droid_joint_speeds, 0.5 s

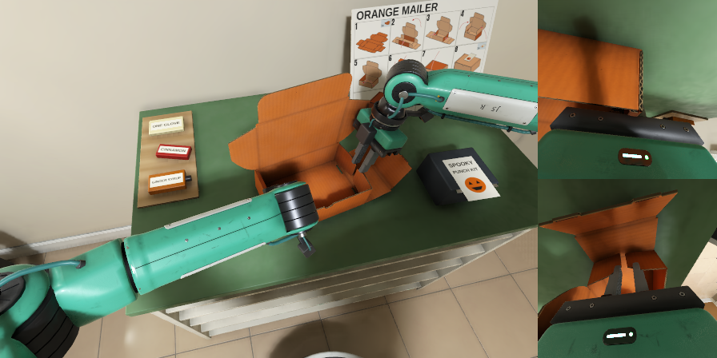R joints 74 47 -82 93 -90 81 -45, 602 -231 73, -8 21 -97, -100 -1 8, 21. L joints 75 19 -99 101 -139 79 -88, 599 8 21, 51 1 -86, -2 100 0, 10. Torso joints 660. Base. Camera 300 123 612, 52 -20 -83, -37 -93 -1

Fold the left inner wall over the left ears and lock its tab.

[-0.01, 0.00, 0.00, 0.11, -0.12, -0.10, 0.10, 0.78, 0.03, 0.01, 0.02, 0.04, 0.03, 0.03, 0.00, 0.92, 0.000, 0.000, 0.000, 0.000]
